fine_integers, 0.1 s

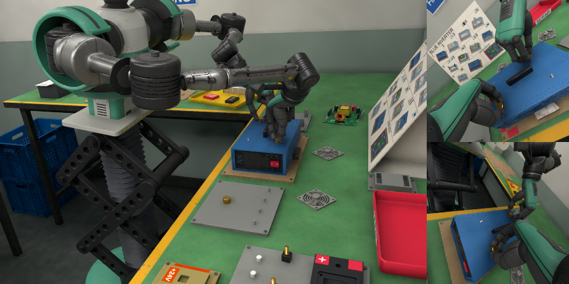R 495 -29 89, 0 0 -100, -57 82 0, 9, tips 16 34 124, 24 57 125, 6 58 125, -10 43 56, -22 42 51. L 413 110 87, 0 1 -100, -100 -1 0, 10, tips 15 -35 124, 24 -60 125, 7 -59 125, -10 -42 56, -22 -42 51. Base. Camera 670 -931 492, -34 85 -41, 94 34 -8
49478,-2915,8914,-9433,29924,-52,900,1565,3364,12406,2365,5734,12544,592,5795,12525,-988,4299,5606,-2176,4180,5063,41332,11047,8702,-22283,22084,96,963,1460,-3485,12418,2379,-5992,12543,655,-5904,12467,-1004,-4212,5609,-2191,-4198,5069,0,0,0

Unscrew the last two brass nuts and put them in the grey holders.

49342,-2740,8960,-16023,27029,-189,0,1754,5862,11408,2139,4647,12110,526,4653,11928,-1004,4284,5586,-2125,4137,5145,41420,10978,8665,-26609,16474,83,0,1828,-5972,11330,2175,-4773,12029,567,-4803,11903,-1016,-4230,5601,-2120,-4116,5113,-9,-5,1
